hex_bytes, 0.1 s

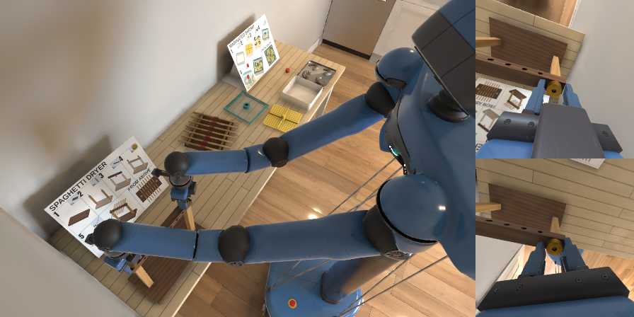R -153 946 504, 0 100 0, 15 0 99, 39. L -294 946 286, 0 100 0, -44 0 -90, 39. Base. Camera 1234, 3 81 59, 100 -4 0

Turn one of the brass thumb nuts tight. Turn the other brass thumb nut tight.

8008008008008008009628008008008018017EF96F800800800
